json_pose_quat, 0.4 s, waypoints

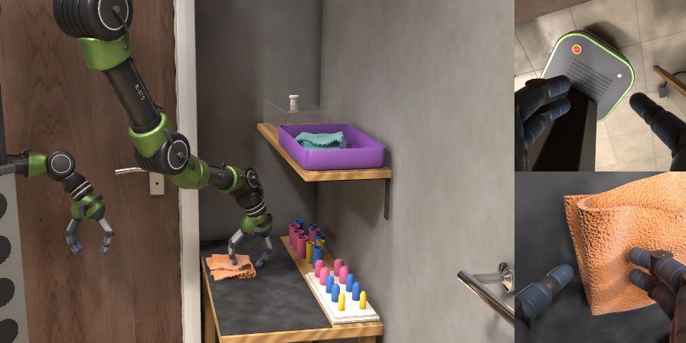R 593 -210 769, -17 17 -97, -68 69 25, 52, tips 0 -35 145, 12 34 146, -12 34 147. L 258 60 845, 0 0 -100, 45 -89 0, 56, tips 0 37 145, 12 -36 147, -12 -36 146. Base. Camera -812 -1319 1480, 77 59 -24, 61 -79 0
{"right": {"position": [0.593, -0.210, 0.769], "rotation": [0.047, 0.375, -0.919, -0.114], "gripper": 0.052, "thumb": [0.000, -0.035, 0.145], "index": [0.012, 0.034, 0.146], "middle": [-0.012, 0.034, 0.147]}, "left": {"position": [0.258, 0.060, 0.845], "rotation": [0.000, -0.973, -0.232, -0.001], "gripper": 0.056, "thumb": [0.000, 0.037, 0.145], "index": [0.012, -0.036, 0.147], "middle": [-0.012, -0.036, 0.146]}, "base": [0.000, 0.000, 0.000]}

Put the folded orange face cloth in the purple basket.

{"right": {"position": [0.589, -0.207, 0.769], "rotation": [0.054, 0.374, -0.916, -0.134], "gripper": 0.044, "thumb": [0.000, -0.030, 0.145], "index": [0.012, 0.030, 0.146], "middle": [-0.012, 0.030, 0.146]}}
